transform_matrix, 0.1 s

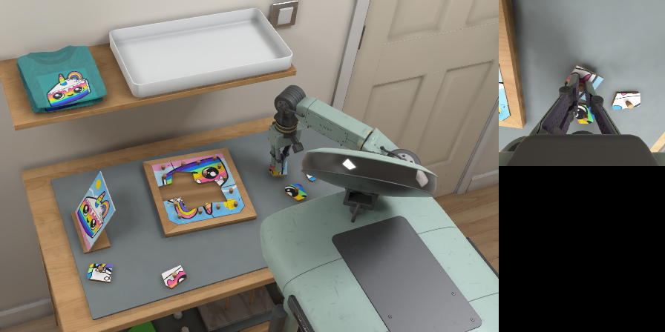R 704 -154 55, 0 0 -100, 11 -99 0, 9. Base. Camera -505 615 1463, 62 -34 -71, -40 -91 9
matrix: 0.994 0.107 -0.002 0.704 0.107 -0.994 -0.002 -0.154 -0.002 0.001 -1.000 0.055; gripper: 0.009
base: 0.000 0.000 0.000

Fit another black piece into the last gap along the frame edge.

matrix: 0.998 -0.058 -0.001 0.706 -0.058 -0.998 -0.001 -0.133 -0.001 0.001 -1.000 0.075; gripper: 0.007
